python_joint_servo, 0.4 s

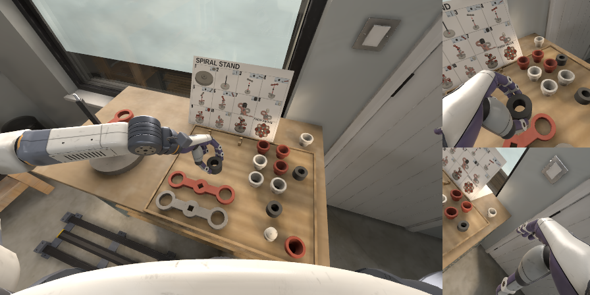R joints -48 68 96 130 95 -99 19, 304 -450 349, 0 0 -100, 100 0 0, 96, tips 15 -12 123, 21 106 124, 4 106 125, -13 107 122, -28 104 102. L joints 76 51 -90 128 62 -42 63, 411 23 148, -26 -43 -87, -86 51 1, 40, tips 15 -19 124, 24 -74 126, 6 -74 125, -10 -41 58, -21 -40 52. Torso joints 689. Base. Head 0 52. Camera 125 0 594, 62 0 -79, 0 -100 0
right.servo_j([-0.839, 1.186, 1.674, 2.277, 1.666, -1.731, 0.328])
right.gripper.move(0.096)
right.move_thumb(0.015, -0.012, 0.123)
right.move_index(0.021, 0.106, 0.124)
right.move_middle(0.004, 0.106, 0.125)
right.move_ring(-0.013, 0.107, 0.122)
right.move_little(-0.028, 0.104, 0.102)
left.servo_j([1.324, 0.898, -1.576, 2.243, 1.088, -0.739, 1.106])
left.gripper.move(0.040)
left.move_thumb(0.015, -0.019, 0.124)
left.move_index(0.024, -0.074, 0.126)
left.move_middle(0.006, -0.074, 0.125)
left.move_ring(-0.010, -0.041, 0.058)
left.move_little(-0.021, -0.040, 0.052)
torso.move(0.689)
base.move(0.000, 0.000, 0.000)
head.move(0.000, 0.908)

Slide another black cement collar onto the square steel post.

left.servo_j([1.453, 1.067, -1.505, 2.084, 1.644, -0.775, 0.568])
left.gripper.move(0.025)
left.move_thumb(0.018, -0.054, 0.113)
left.move_index(0.022, -0.055, 0.121)
left.move_middle(0.006, -0.056, 0.119)
left.move_ring(-0.011, -0.041, 0.057)
left.move_little(-0.021, -0.041, 0.051)
